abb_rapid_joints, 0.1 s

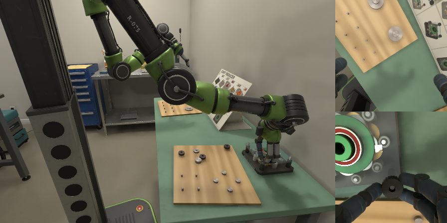R joints 23 25 57 39 -88 79, 589 -357 73, 0 -1 -100, -27 -96 1, 19, tips 0 -19 145, 12 18 146, -12 16 147. L joints 17 5 123 38 -97 127, 515 280 306, 17 3 -98, 65 -75 10, 111, tips 0 65 146, 12 -64 147, -12 -64 147. Torso joints 825. Base. Camera 74 -748 515, 30 86 -41, 94 -34 -3
T_ROB_R: MoveAbsJ [22.5,25.1,56.8,39.3,-87.8,79.0], vmax, fine, tool0;
T_ROB_R: g_MoveTo 18.8;
T_ROB_R: Set_thumb [0.0,-18.7,145.0];
T_ROB_R: Set_index [11.5,18.0,146.5];
T_ROB_R: Set_middle [-11.5,16.5,146.5];
T_ROB_L: MoveAbsJ [17.1,5.1,123.3,37.6,-96.9,126.7], vmax, fine, tool0;
T_ROB_L: g_MoveTo 111.2;
T_ROB_L: Set_thumb [0.0,64.6,145.5];
T_ROB_L: Set_index [11.5,-63.9,147.0];
T_ROB_L: Set_middle [-11.5,-63.6,146.8];
Set_torso [825.3];
Set_base [0.0,0.0,0.0];

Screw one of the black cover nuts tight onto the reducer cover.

T_ROB_R: MoveAbsJ [22.6,25.0,56.9,39.4,-87.6,79.3], vmax, fine, tool0;
T_ROB_R: g_MoveTo 24.3;
T_ROB_R: Set_thumb [0.0,-22.4,144.6];
T_ROB_R: Set_index [11.5,21.0,146.2];
T_ROB_R: Set_middle [-11.5,19.4,146.2];
T_ROB_L: g_MoveTo 111.8;
T_ROB_L: Set_thumb [0.0,65.4,145.6];
T_ROB_L: Set_index [11.5,-64.5,147.0];
T_ROB_L: Set_middle [-11.5,-63.7,146.7];
Set_base [0.1,0.0,0.0];
